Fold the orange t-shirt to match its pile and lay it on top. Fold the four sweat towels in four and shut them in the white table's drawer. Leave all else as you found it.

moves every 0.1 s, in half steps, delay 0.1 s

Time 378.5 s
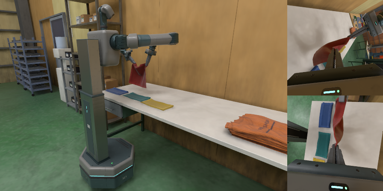C517 R507561716468594509570517569003e561492631 L475560750557557440519421442004e351520796

R537510507503500503500 L518510525495494506500
R543512510504500504500 L522514529493494507500
R548514510504500504500 L525516535493494507500e531504505
R548514510504500504500 L525516535493492507500e531502505
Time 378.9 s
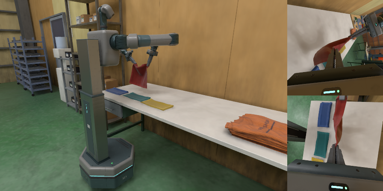C517 R512563717467594510570517569003e561495630 L477561754557557440522420445004e354521796

R541512509504502504500 L522512529495492506500e527504503
R533510506 L518510522497494506500
R520504502 L510504512499496504500
R510500501503500500500
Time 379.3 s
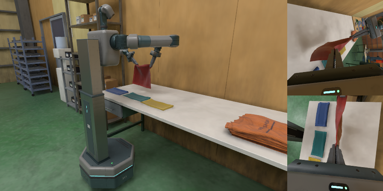C517 R519565719465593512570518569003e562498628 L481564760557557440527419449004e358521797

R501498499 L500498500
hold
hold
hold
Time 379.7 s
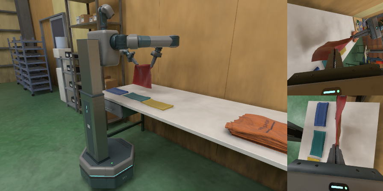C517 R521565720465593513570517569003e562498627 L482564761557557441529419449004e358521797

hold
L499498499
hold
L499498499
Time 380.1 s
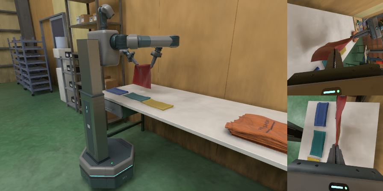C517 R521565720465593513570517569003e562498627 L482564761557557441529419449004e358521797

hold
hold
hold
L500498497
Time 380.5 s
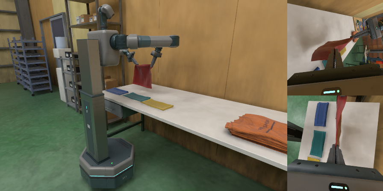C517 R521565719465593513570517569003e562498627 L482564761557557441529419449004e358521797

hold
hold
hold
hold
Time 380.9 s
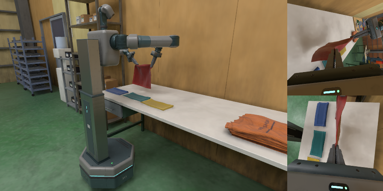C517 R521565719465593513570517569003e562498627 L482564761557557441529419449004e359521797

hold
hold
hold
hold
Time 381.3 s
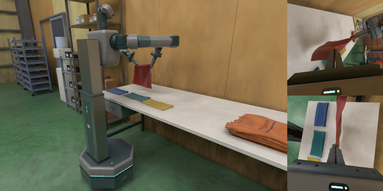C517 R521565720465593513570517569003e562498627 L482564761557557441529419449004e359521797

hold
hold
hold
hold
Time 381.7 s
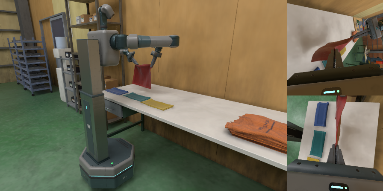C517 R521565719465593513570517569003e562498627 L482564761557557441529419449004e359521797

hold
hold
hold
hold
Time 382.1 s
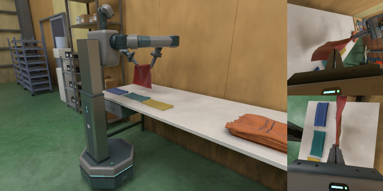C517 R521565719465593513570517569003e562498627 L482564761557557441529419449004e359521797

hold
hold
hold
hold
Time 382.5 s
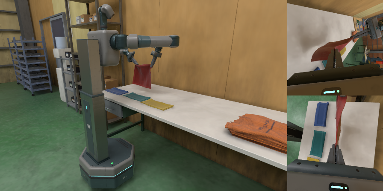C517 R521565719465593513570517569003e562498627 L482564761557557441529419449004e359521797

hold
hold
hold
hold
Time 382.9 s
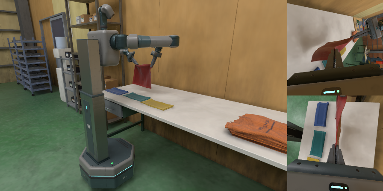C517 R521565719465593513570517569003e562498627 L482564761557557441529419449004e359521797

hold
hold
hold
hold
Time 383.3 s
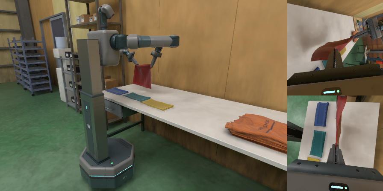C517 R521565719465593513570517569003e562498627 L482564761557557441529419449004e359521797

hold
hold
hold
R513502507 L512502508497500503500
R526504516503500497500 L523506519496500507500
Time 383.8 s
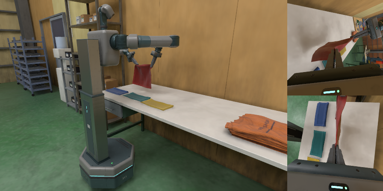C517 R521565720465593513570517569003e562498627 L482564761557557441529419449004e359522797

R541510530504500496500 L538514533495502511500
R548514537505500494500e495504523 L545518543496500513500
R552518541507502493500 L549520544498500511500
R554520542507502493500 L549520544
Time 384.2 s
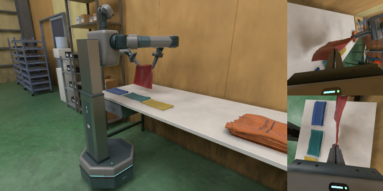C517 R527567725467593515570514570003e561499631 L488567767553559438533419451004e370523797

R551522542505502494500 L549520544e571510498
R548522542505502494500 L547522544503498500500e564510497
R536526531505502494500 L535528533e544512494
R519532518507502493500 L517534516504496498500e524516495
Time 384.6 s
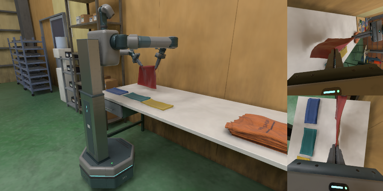C517 R536571732470594518571510569003e560501635 L497571775552559438534420451004e379525797

R493532490508502491500 L491532489506496497500e490518496
R469526468508502491500 L468524470e462514497
R453518453508502494500 L452516455503498497500e449508499
R446512449507500496500 L448512451503498497500e446504499
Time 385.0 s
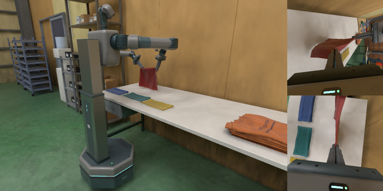C517 R536577732474594522572504569003e560503633 L496576775553560441534420450004e377527797

R447514448 L447514448e448504497
R449516449501500499500 L449516449e452506496
R449520449 L448520451e453506494
R449522449 L448524451e455508493
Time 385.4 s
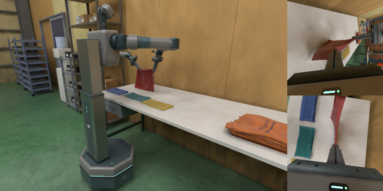C517 R526580723476594525573500569003e562504624 L487579765555560442534421449004e364527796

R448526451 L448526451e457508493
R450530451 L448530451e462510491
R450532451 L450532451e464508491
R453534453499500501500 L452534455499500501500e467510491
